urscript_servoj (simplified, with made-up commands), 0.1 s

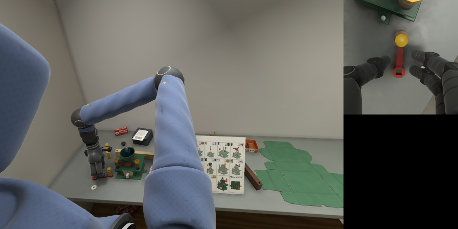R joints 104 -9 -110 102 -66 9 -1, 548 274 61, 0 -1 -100, -93 -37 1, 33, tips 0 -28 177, 15 27 178, -15 27 178. Torso joints 683. Base. Camera 10 -239 798, 84 16 -51, 19 -98 -1
servoj([1.8076, -0.1509, -1.9134, 1.7875, -1.1588, 0.1521, -0.0176])
rq_move(200)
set_thumb([0.000, -0.028, 0.177])
set_index([0.015, 0.027, 0.178])
set_middle([-0.015, 0.027, 0.178])
set_torso([0.683])
set_base([0.000, 0.000, 0.0000])

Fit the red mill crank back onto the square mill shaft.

servoj([1.8042, -0.1545, -1.9318, 1.7880, -1.1377, 0.1408, -0.0139])
rq_move(199)
set_base([0.000, 0.000, 0.0005])
